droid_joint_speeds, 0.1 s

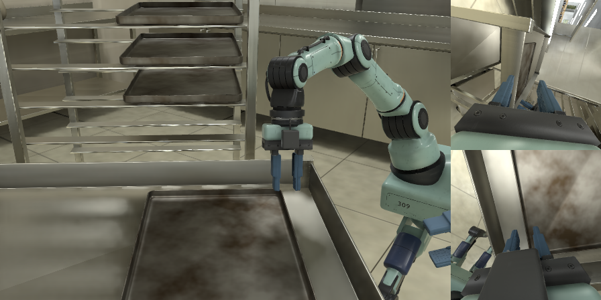R joints 4 28 11 56 -16 74 -39, 491 -240 882, 20 16 -97, 64 -77 0, 31. L joints 25 44 53 64 10 37 -163, 586 66 922, 53 -78 -33, 21 -25 95, 49. Torso joints 156. Camera 1202 145 1297, -73 -56 -39, -61 80 0

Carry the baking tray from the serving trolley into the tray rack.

[0.00, 0.03, 0.00, 0.06, -0.01, -0.08, 0.02, 0.67, 0.00, 0.00, 0.00, 0.00, 0.00, 0.00, 0.00, 0.48, 0.000]
